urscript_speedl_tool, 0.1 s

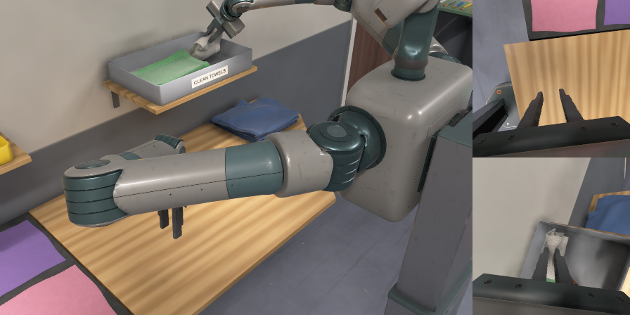R -92 561 1588, -41 68 61, 63 69 -35, 14. L -177 863 936, -5 100 4, -73 -7 68, 42. Base. Camera 1015, 0 56 83, 100 0 0

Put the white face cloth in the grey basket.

speedl(in_tool([-0.002, 0.050, -0.021, 0.00, 0.00, 0.00]), a=5) # right
rq_move(232) # right
speedl(in_tool([0.000, 0.000, 0.000, 0.00, 0.00, 0.00]), a=5) # left
rq_move(171) # left
set_base([0.000, 0.000, 0.00])
